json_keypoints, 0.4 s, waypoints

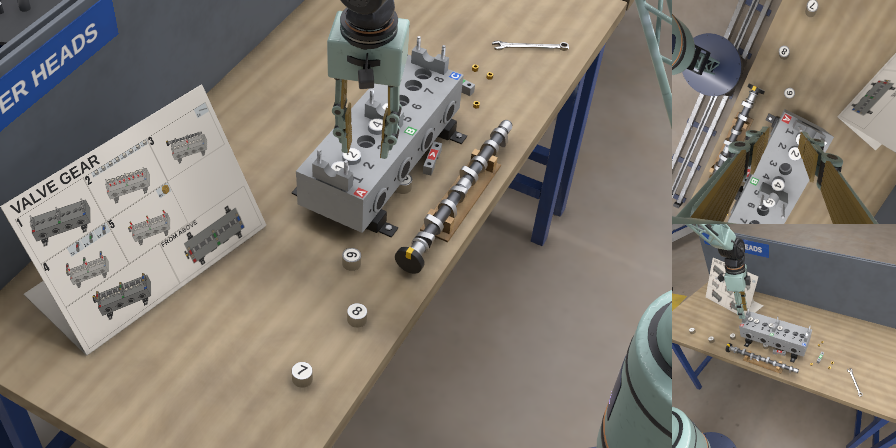R 678 -25 235, 1 -2 -100, 95 33 0, 55. Camera 59 1106 1438, 35 -58 -74, -86 -51 0
{"arm": {"points": [677.2, -23.0, 355.1, 642.6, -37.7, 235.1, 713.8, -13.2, 235.1]}}

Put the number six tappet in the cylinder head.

{"arm": {"points": [662.1, 33.8, 292.7, 628.1, 17.9, 172.7, 696.6, 49.3, 172.8]}}
